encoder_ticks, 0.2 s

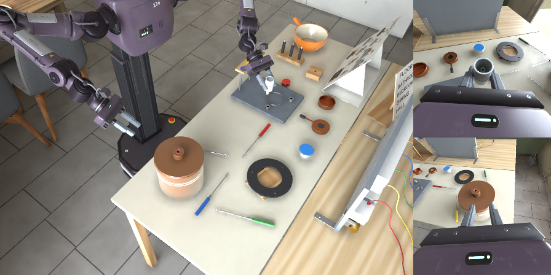R joints 41 118 -50 128 -17 13 -83, 481 -358 1108, 73 35 -59, 43 -90 0, 32. L joints 94 71 -113 117 -14 -31 -79, 603 238 1003, 83 -17 -53, -21 -98 0, 35. Torso joints 744. Base. Camera 1187 -685 1987, -45 43 -78, 69 72 0
2511,3393,1484,3501,1850,2195,1108,32,3119,2861,757,3376,1884,1695,1147,35,744,0,0,2048

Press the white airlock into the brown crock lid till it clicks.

2511,3393,1483,3501,1851,2195,1108,32,3136,2792,762,3380,1861,1695,1171,23,745,0,0,2048
